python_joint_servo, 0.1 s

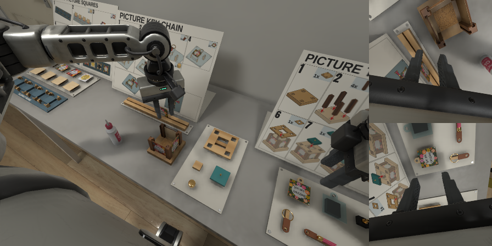R joints 73 50 -69 123 -95 102 -14, 360 -175 141, 0 1 -100, -100 8 0, 40. L joints 81 58 -87 115 -96 88 101, 397 231 99, 0 -1 -100, -70 72 0, 28. Torso joints 378. Base. Head 25 50. Camera 110 32 460, 58 27 -77, 42 -91 0
right.servo_j([1.266, 0.864, -1.205, 2.152, -1.664, 1.781, -0.251])
right.gripper.move(0.040)
left.servo_j([1.414, 1.007, -1.512, 2.001, -1.673, 1.533, 1.763])
left.gripper.move(0.028)
torso.move(0.378)
base.move(0.000, 0.000, 0.000)
head.move(0.436, 0.874)

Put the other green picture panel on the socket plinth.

right.servo_j([1.263, 0.865, -1.207, 2.152, -1.668, 1.778, -0.252])
left.servo_j([1.422, 1.017, -1.516, 1.897, -1.665, 1.521, 1.964])
torso.move(0.379)
head.move(0.435, 0.874)
